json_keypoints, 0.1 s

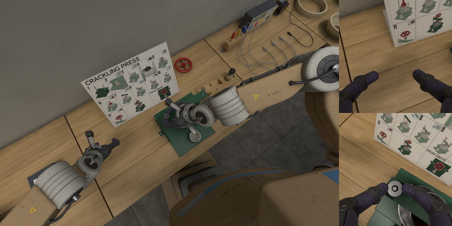R 402 98 246, 38 38 -84, 70 -72 0, 20, tips 0 -19 146, 0 17 147. L 394 371 200, 50 -4 -87, -7 -100 0, 52, tips 0 35 146, 0 -34 147. Base. Camera 208 169 855, 31 -13 -94, -34 -94 1
{"right": {"points": [356.1, 52.7, 346.9, 388.5, 112.1, 245.9, 416.0, 83.7, 245.7], "thumb": [0.0, -19.2, 146.1], "index": [0.0, 17.0, 146.6]}, "left": {"points": [334.0, 375.1, 304.2, 390.9, 334.5, 200.2, 396.2, 406.6, 200.1], "thumb": [0.0, 34.7, 145.8], "index": [0.0, -34.1, 146.9]}, "base": [0.0, 0.0, 0.000]}

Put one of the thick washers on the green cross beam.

{"right": {"points": [356.0, 52.5, 342.7, 393.6, 106.8, 241.7, 410.8, 89.0, 241.6], "thumb": [0.0, -15.7, 145.1], "index": [0.0, 12.1, 145.1]}, "left": {"points": [334.0, 374.9, 304.2, 390.9, 334.0, 200.2, 396.3, 406.7, 200.1], "thumb": [0.0, 34.8, 145.8], "index": [0.0, -35.1, 147.0]}}
